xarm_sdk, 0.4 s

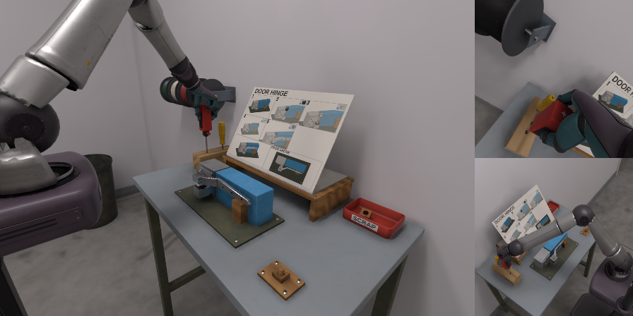R 612 313 229, -1 4 -100, 100 -4 -1, 36, tips 21 20 125, 24 71 126, 6 71 126, -10 44 56, -22 42 51. Base. Camera 116 -547 416, 57 74 -35, 79 -61 -1
arm.set_servo_cartesian([612.4, 313.0, 228.6, -179.5, -2.3, 87.9])
arm.set_gripper_position(320)
arm.move_thumb(20.7, 19.9, 124.6)
arm.move_index(24.4, 70.8, 125.5)
arm.move_middle(6.5, 71.4, 125.6)
arm.move_ring(-10.5, 43.6, 55.7)
arm.move_little(-22.1, 42.1, 50.9)
base.move(0.0, 0.0, 0.0)

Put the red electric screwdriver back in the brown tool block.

arm.set_servo_cartesian([612.4, 312.8, 180.6, -179.5, -2.3, 87.8])
arm.set_gripper_position(187)
arm.move_thumb(21.3, 50.9, 115.0)
arm.move_index(21.8, 55.1, 121.3)
arm.move_middle(6.0, 56.6, 120.2)
arm.move_ring(-10.6, 43.7, 55.4)
arm.move_little(-21.5, 42.1, 50.9)
base.move(0.1, 0.0, 0.0)
